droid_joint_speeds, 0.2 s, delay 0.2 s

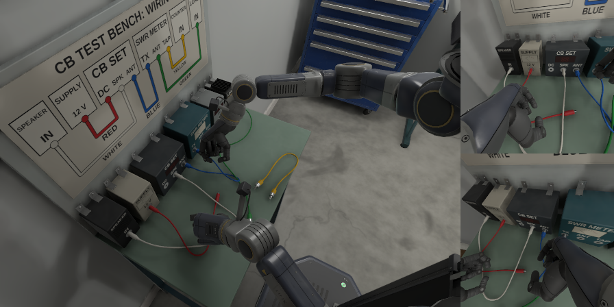R joints 44 61 -84 76 83 -63 41, 522 -98 950, -42 58 -70, 88 7 -47, 12, tips 18 28 106, 17 66 108, 7 44 74, -10 40 66, -21 39 60. L joints -8 -3 -17 106 -15 -59 64, 460 39 903, 21 -46 -86, -90 -44 1, 9, tips 17 -30 107, 18 -64 108, 6 -43 74, -10 -41 65, -21 -39 59. Torso joints 669. Base. Camera 270 278 1602, 29 -53 -80, -88 -47 -1

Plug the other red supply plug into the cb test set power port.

[0.00, 0.00, 0.00, 0.00, 0.00, 0.00, 0.00, 0.87, 0.000, 0.000, 0.000, 0.000, 0.000, 0.000, 0.000, 0.000, 0.000, 0.000, 0.000, 0.000, 0.000, 0.000, 0.000, -0.01, 0.00, 0.00, -0.03, 0.03, 0.02, -0.11, 0.91, 0.000, 0.000, 0.000, 0.000, 0.000, 0.000, 0.000, 0.000, 0.000, 0.000, 0.000, 0.000, 0.000, 0.000, 0.000, 0.000, 0.000, 0.000, 0.00]
